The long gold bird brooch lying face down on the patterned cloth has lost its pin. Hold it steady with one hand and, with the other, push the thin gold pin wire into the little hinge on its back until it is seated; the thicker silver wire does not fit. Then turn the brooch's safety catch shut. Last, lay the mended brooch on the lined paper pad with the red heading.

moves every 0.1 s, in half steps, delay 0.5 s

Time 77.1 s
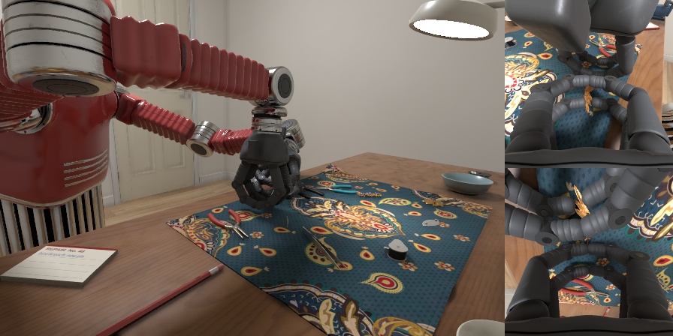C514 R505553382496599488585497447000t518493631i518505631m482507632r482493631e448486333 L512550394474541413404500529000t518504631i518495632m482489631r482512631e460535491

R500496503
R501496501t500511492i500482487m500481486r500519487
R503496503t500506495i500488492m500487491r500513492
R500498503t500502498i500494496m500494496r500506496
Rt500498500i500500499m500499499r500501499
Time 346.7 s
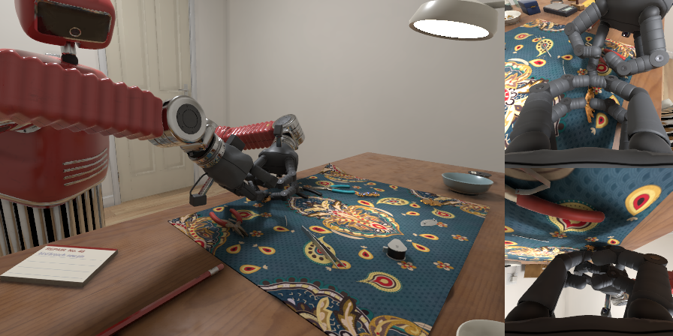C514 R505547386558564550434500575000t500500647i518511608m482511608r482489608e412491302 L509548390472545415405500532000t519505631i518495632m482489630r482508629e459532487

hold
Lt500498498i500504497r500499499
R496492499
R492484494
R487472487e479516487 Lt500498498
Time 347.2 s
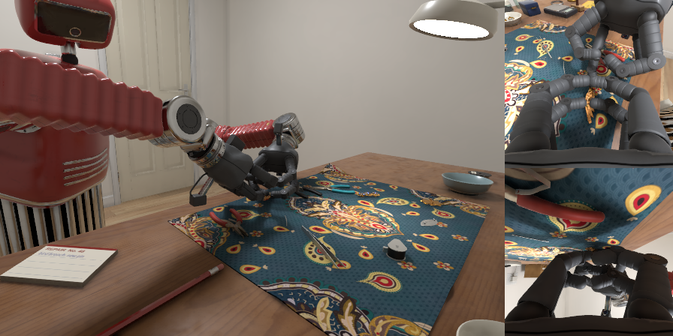C514 R505547386558564550434500575000t500500647i518511608m482511608r482489608e412491302 L509548390472545415405500532000t518507632i518495632m482489630r482509630e460532487

R486462477500502500500 Li500503497
R493454462501508499500
R503440443501512499500
R506450446501512499500 Lt500499499i500503498
R504472470 Le506492506
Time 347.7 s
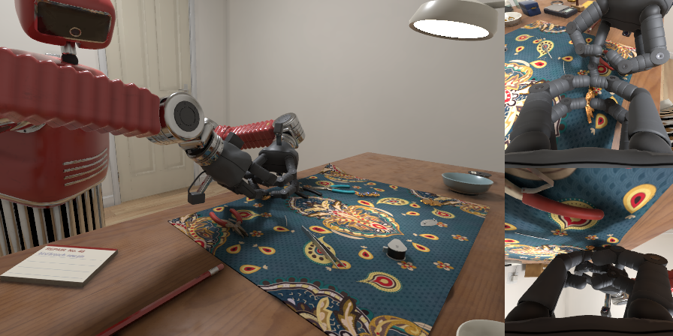C514 R504544385558564550434501575000t500500647i518511608m482511608r482489608e410492301 L509548390472545415405500532000t519507631i518495631m482490630r482509630e460533487

Le508486511
Le511482514
Le508482514
R501486487500504500500 L497492500
R506462458501510499500 L494484497
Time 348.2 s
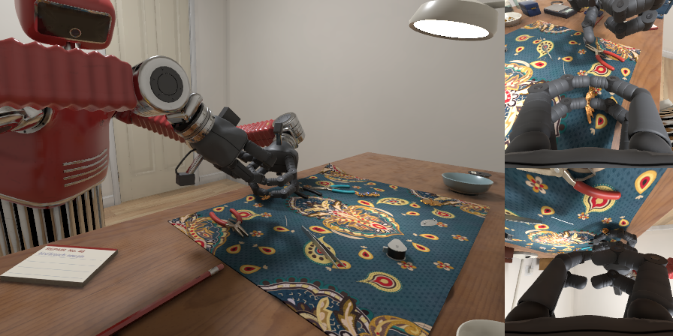C514 R504534374562563546440500580000t500500647i518511608m482511608r482489608e401494298 L509547389472545415405500532000t519507630i518495630m482490630r482509630e460532487

R510440428501516496500 L484474490e504490507
R511436412501520496500 L473464482
R514440409501522496500 L459462470500498500500i500501498
R513452408503522497500 L443476455497496500500
R513456400501524496500 L428486439497494500500
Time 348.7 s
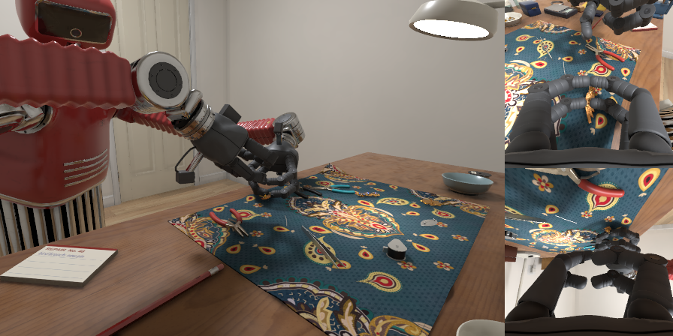C514 R504533372563564545442500581000t500500647i518511608m482511608r482489608e401494298 L509547390472545415405500532000t519507630i518495630m482490630r482509630e462529490

R510460400501524496500 L421492432497492500500i500501499
R511464404501522496500 L415492429497492500500
R510470414501520496500 L414494428496494501500
R509474432500516497500 L417494428496494501500i500502499
R506482455500512497500 L419494431497492500500e500492477
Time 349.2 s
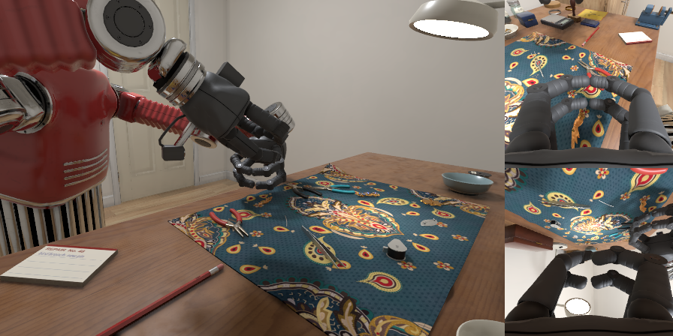C514 R508518346573560532459500591000t500500647i518511608m482511608r482489608e391497295 L497540380474545414404500529000t519507630i518494630m482491629r482508629e462530493

R501488473 L417494431497492500500e501484473
L418494432497492500500
R499494499 L418494432497492500500
R499496501 L417494431497492500500
L421494432496494501500t500498499
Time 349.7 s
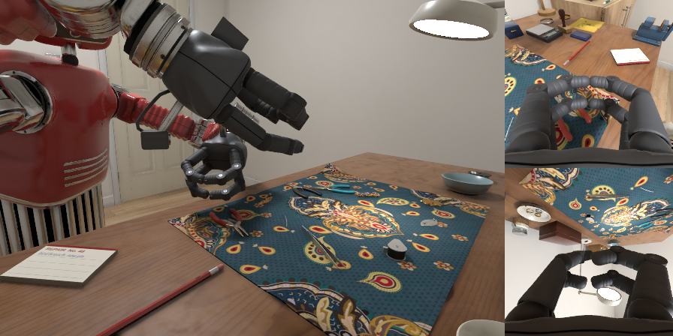C514 R511511326579558521474500597000t500500647i518511608m482511608r482489608e388499294 L476539361480542412403500522000t519507630i518494630m482491629r482508629e460532488

L428498439497494503500
L438504449499494501500
L451510459i500503499
L458518466
L462524470
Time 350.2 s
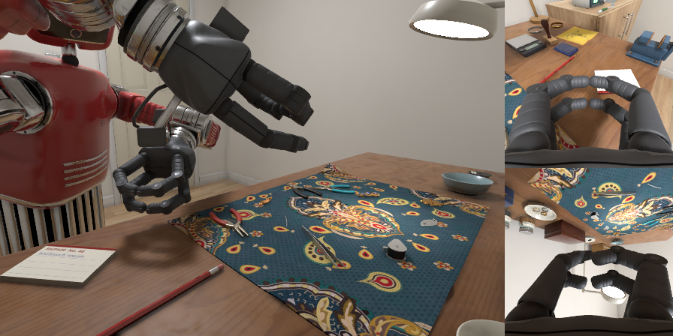C514 R511510325579557520475500597000t500500647i518511608m482511608r482489608e388499294 L455538343486540409401500516000t519507630i518494630m482491629r482508629e459527477

L467524476
L475516480
L482510487
L492504494
hold
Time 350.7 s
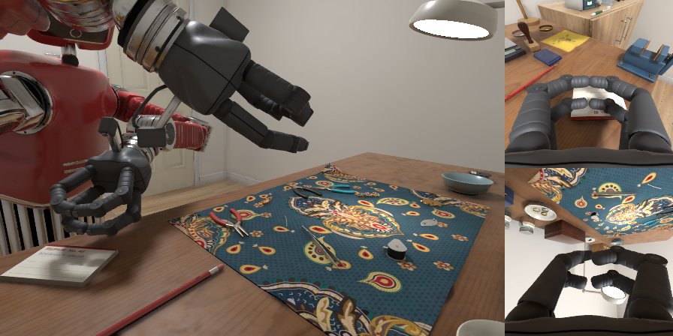C514 R511510325579557520475500597000t500500647i518511608m482511608r482489608e388499294 L442542332488539409401500513000t519507630i518494630m482491629r482508629e455529467

hold
hold
hold
Rt501498501i500500502m500501502r500500502
Rt504483505i500506517m500507517r500494517 Lt500499499
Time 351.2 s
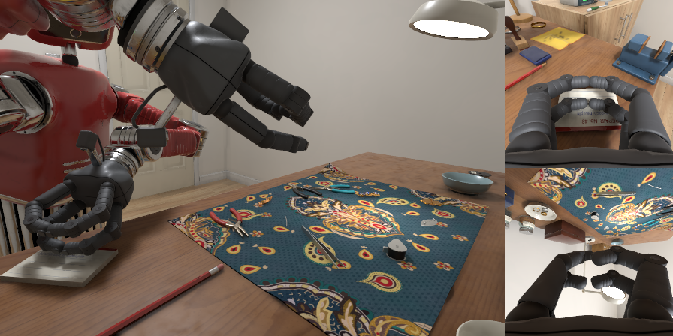C514 R511510325579557520475500597000t500500647i518511608m482511608r482489608e388499294 L439545329488539409401500513000t519507630i518494630m482491629r482508629e452531464

Rt509461507i500528535m500528535r500472535 Li500502498
Rt513441502i500552535m500552535r500448535
Rt512448497i500554520m500554520r500445520 Li500502499
Rt507465493
Rt506483494i500516498m500516498r500484498
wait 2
Rt500503500i500498500m500497500r500502500 L499488507
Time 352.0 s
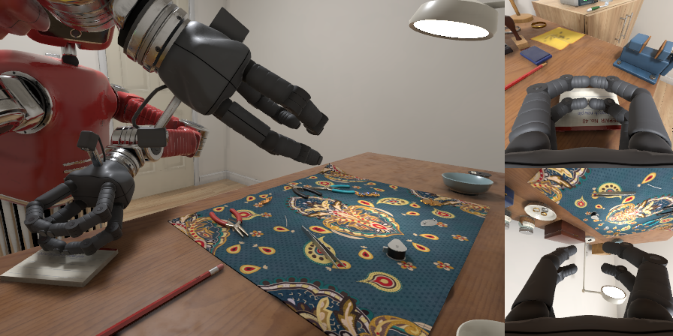C514 R511510325579557520475500597081t511451654i518548647m482548647r482452647e388499294 L439545329488539409401500513000t519507630i518494630m482491629r482508629e452531464

Rt500507500i500494500m500494500r500506500 L500476517
Rt500510500i500491500m500491500r500509500 L503458534
Rt500510500i500490500m500490500r500510500 L504450552501498499500
R499498507t500509500i500489500m500489500r500510500 L510454578503496500500
R499498516t500507500i500489500m500489500r500511500 L516466598506492500500
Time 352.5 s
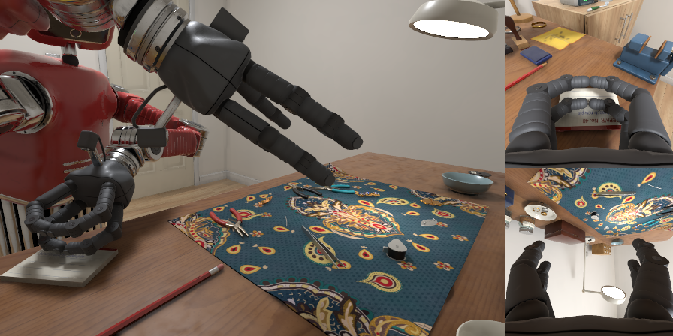C514 R511510325579557520475500597126t519426647i518573647m482573647r482426647e388499294 L439545329488539409401500513000t519507630i518494630m482491629r482508629e453531464

R499500530t500505500i500489500m500489500r500511500 L518476609506490500500
R499502541t500505500i500489500m500489500r500511500e508490503 L517478613506490500500
R499506549t500506500i500489498m500489497r500511499e510488504 L517480613506490500500
R499506552t500507500i500489494m500489493r500511495e510488504 L518480612506490500500
R496510555500498500500t500508500i500489489m500489489r500511490e513492504 L520482613506490500500
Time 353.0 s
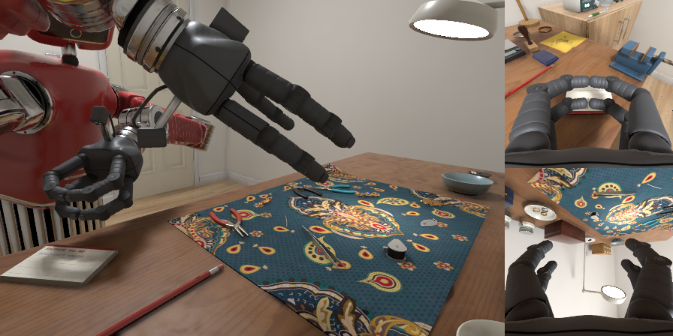C514 R511510326579557520475500597102t519441647i518559647m482558647r482440647e388499294 L441536342490540409401500511000t519507630i518494630m482491629r482508629e459527478

R494512557500496500500t500508498i500489487m500489487r500511487e513492504 L524482612507490499500
R493516558499490501500t500509494i500490490m500490491r500510489 L525484610508486500500
R491520562499484504500t500509491i500490494m500490495r500510493 L530486609507480501500
R489526562499480504500t500509488i500490498m500490498r500510497 L534490608506476503500
R489528562500480503500t500509489i500491499m500494499r500509499 L537492608508474503500
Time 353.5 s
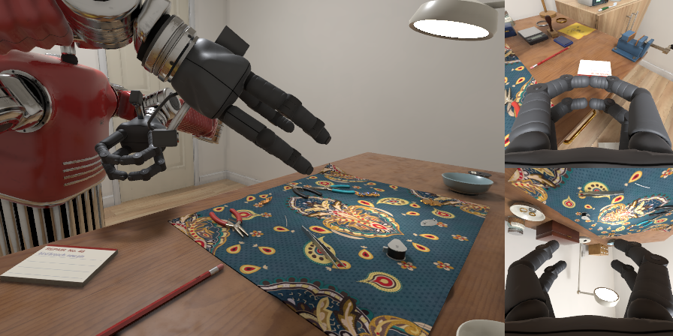C514 R511512335579557520475500597078t518449647i518543645m482542644r482456645e390497295 L445531369498544410400500502000t519507630i518494630m482491629r482508629e463526499

R489528559500480503500t500509493m500494499 L540492605508474503500
R489528559500480503500t500508497i500495500m500495500r500505500 L540492605507476501500e465478592
R489530557497480503500t500506499m500495500r500504500 L540494605507476501500e459476595
R489530551497482503500t500505500m500497500 L537490602507476501500
R490530544500486503500t500506500 L535492595507476501500
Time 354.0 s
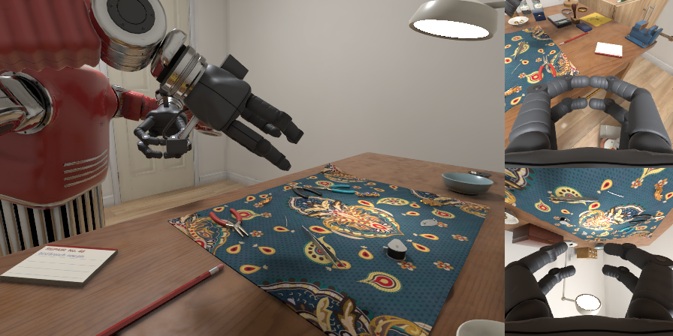C514 R510519353575560529464501593043t518466635i518525631m482524631r482474631e395495296 L455528400513549414401499484000t519507630i518494630m482491629r482508629e460523530

R490528538500490503500t500505500 L531494582507478501500
R493526533499492501500t500501500i500499500m500499500r500501500 L520496557504486501500
R491528531499492501500t500501499i500495498m500495498r500505498 L513496535503492500500t500498500
R491530531500492500500t500501500i500499500m500500501r500501500e516496507 L506496517i500503499
R493530530500492500500t500503500i500501500m500501500r500499500
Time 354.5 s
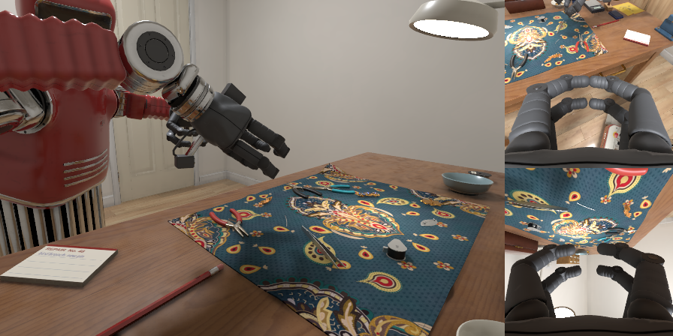C514 R507527368568562540449500586026t518476631i518519631m482518631r482481631e400493297 L465527428531555422407499463000t519507630i518494630m482491629r482508629e449518554

R493528530499494501500
R493530530499494501500t500501500
R493530530499492501500
R493528527499492501500
R494520520
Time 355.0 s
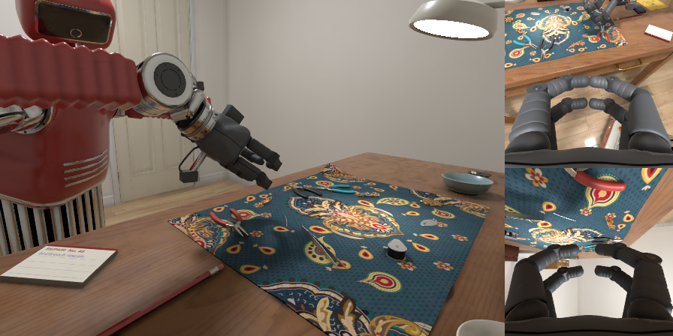C514 R505536376564563545442500582020t518480630i518516630m482516630r482484630e404493299 L470526439538557427411500454000t519506630i518494630m482491629r482508629e444516560

R496512513500498500500 Lt500499499
hold
Li500502498
hold
hold
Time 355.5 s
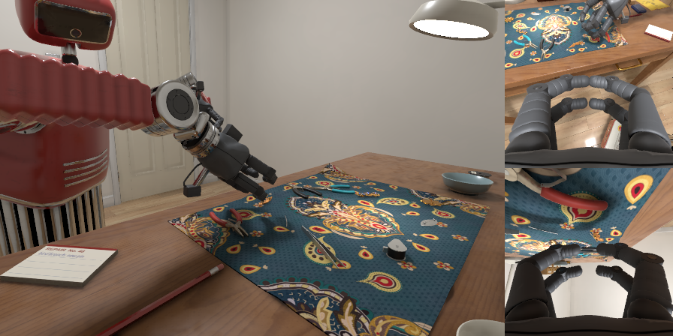C514 R504544384560564548437500578020t518482630i518518631m482518630r482482630e409493300 L470526439538557427411500454000t519506630i518494630m482491629r482508629e444516560

hold
R504498507501498499500
R513498516501496499500
R525498525501494499500
R534498534503492497500e545486523
R537500540504492496500e548486528
R538500541504492496500
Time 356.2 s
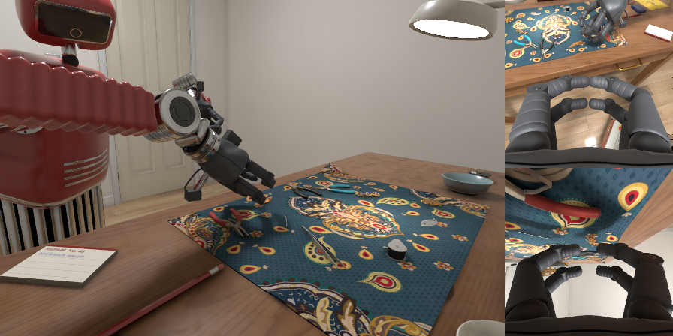C514 R504545385560564548437500578020t518482630i518518631m482518630r482482630e410493301 L470526439538557427411500454000t519507630i518494630m482491629r482508629e444516560

R538500538504492496500
R537498537504492496500
R528498528501494496500
R518498521500496497500
R508496511501498499500
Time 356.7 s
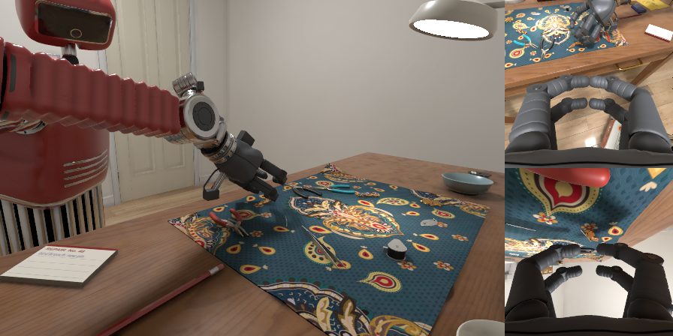C514 R511546394558562553432500574020t518482630i518518631m482518630r482482630e421491307 L470526439538557427411500454000t519507630i518494630m482491629r482508629e444517560

hold
hold
hold
Li500503499
hold
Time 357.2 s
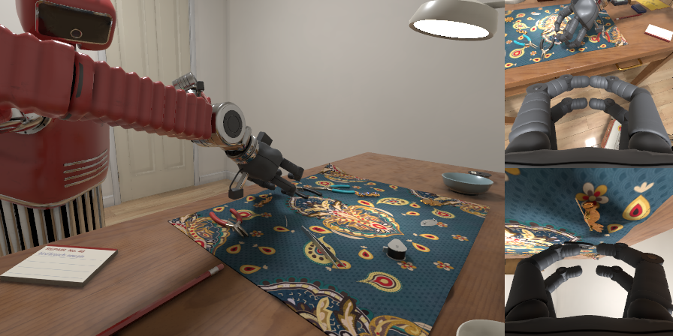C514 R519546401556559558428500569020t518482630i518518631m482518630r482482630e429491312 L470526439538557427411500454000t519507630i518494630m482491629r482508629e444516560

hold
R497498497496498501500t500498500i500502500m500503500r500498500
R496498496493496504500
R494496497487496510500t500498500i500502500r500498500
R490496496483494514500
R489496494479492518500
R487498493476492518500
R489498494475492520500e523470528
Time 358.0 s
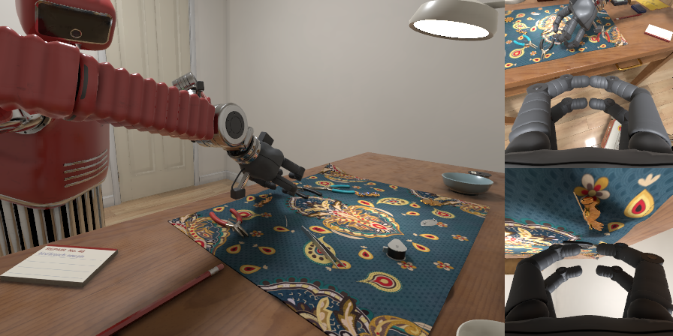C514 R519546401555560558427501569022t518481630i518519631m482519630r482481630e429490312 L470526439538557427411500454000t519507630i518494630m482491629r482508629e444517560

R489500494475492520500e525472531
R489498494475490520500e527470535 Li500502499
R487500496476492521500e525476534
R489498494476492521500
R489498494477492517500
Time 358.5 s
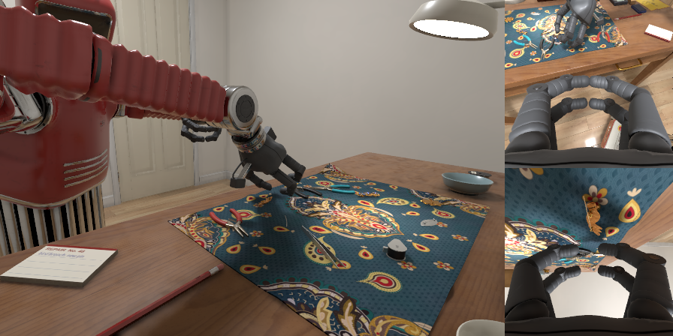C514 R516547399543576549423502564025t518480630i518520631m482521630r482480630e433485317 L470526439538557427411500454000t519507630i518494630m482491629r482508629e444516560

R493498496480492514500
R493502496482494513500
R494502497483494511500
R493500499483494508500
R493500499483494508500
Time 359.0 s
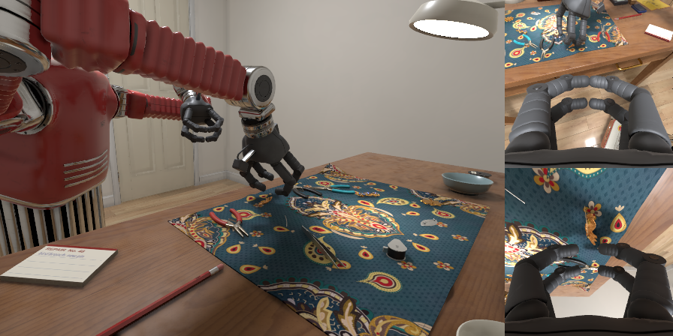C514 R514548398525590535419500558025t518480630i518520631m482521630r482480630e438480324 L470527439537557427411500454000t519507630i518494630m482491629r482508629e444517560

R494502497483494508500
R494502497484494510500
R494502497486494508500
R493502499484494510500
R494502497483494508500
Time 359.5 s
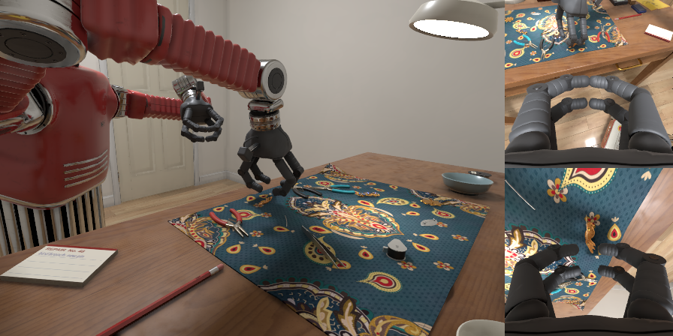C514 R511549396512597519415501553025t518480630i518520631m482521630r482480630e444476332 L470526439538557427411500454000t519507630i518494630m482491629r482508629e444517560

R496502499487494507500
R497500500492496506500
hold
hold
hold
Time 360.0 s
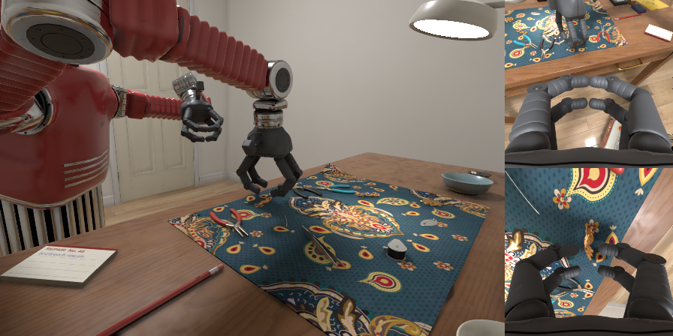C514 R510550395503600505412500548025t518480630i518520631m482521630r482480630e448475340 L470526439538557427411500454000t519507630i518494630m482491629r482508629e444517560

hold
hold
R497502500
R497508500
R499512499
R499510499
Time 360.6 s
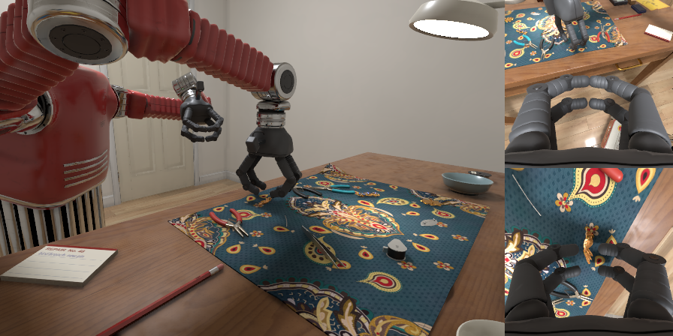C514 R510551395500600500411500546025t518480630i518520631m482521630r482480630e449475342 L470526439538557427411500454000t519507630i518494630m482491629r482508629e444517560

R497510500
R499510501
hold
hold
Rt500503500i500498500m500499500r500502500
Rt500506500i500495500m500495500r500505500
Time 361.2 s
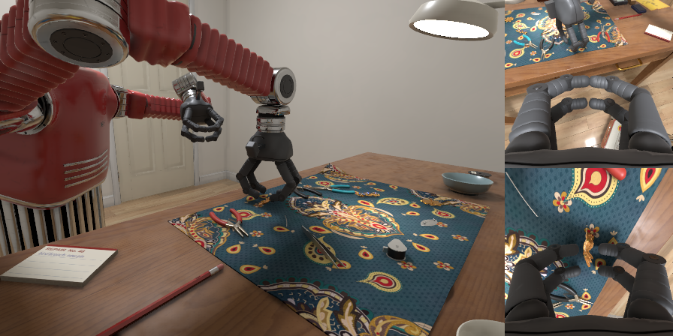C514 R510553395500600500411500546025t518480630i518520631m482521630r482480630e449476342 L470526439538557427411500454000t519507630i518494630m482491629r482508629e444517560

hold
Ri500495500m500495500r500505500
Rt500502500i500495500m500495500r500505500
Rt500502500i500495500m500495500r500505500 Lt500499499
Rt500503500i500495500m500495500r500505500
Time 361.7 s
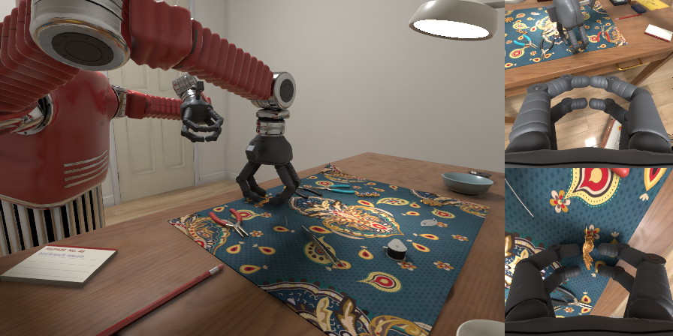C514 R510555395500600500411500546020t518483630i518519631m482520630r482481630e450476342 L470526439538557427411500454000t519507630i518494630m482491629r482508629e444517560

Rt500503500i500495500m500495500r500505500
Rt500498500i500500499m500495500r500505500
Ri500500499m500500501r500505500
Rt500502499i500496498m500497498r500503498
Rt500505498i500493497m500495496r500504496
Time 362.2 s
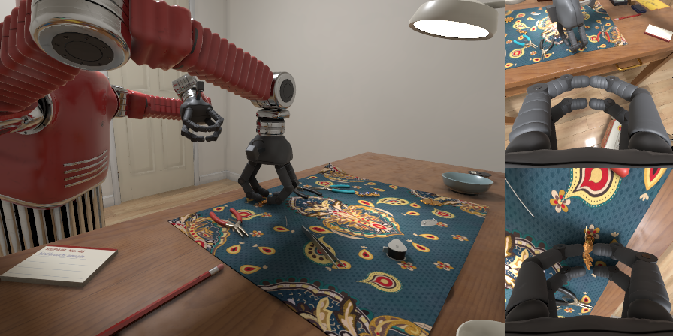C514 R510555395500600500411500546009t518487631i518512631m482512630r482489630e450476342 L470526439538557427411500454000t519507630i518494630m482491629r482508629e444517560

R497498500t500505498
hold
hold
hold
hold
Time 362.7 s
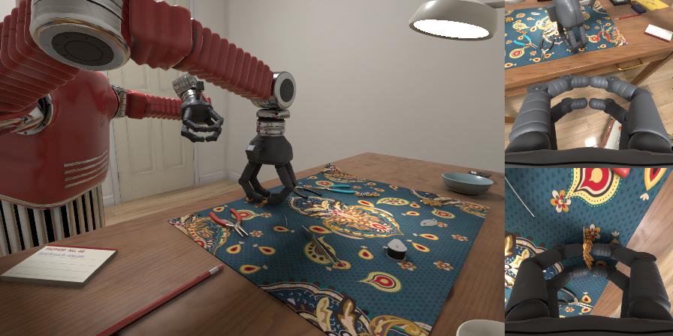C514 R510555395500600500411500546008t518486631i518511630m482510631r482492631e450476342 L470526439538557427411500454000t519507630i518494630m482491629r482508629e444517560

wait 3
R499494499
R499490499
R499484501
R499480501
R497478500
R497478500
R497478500
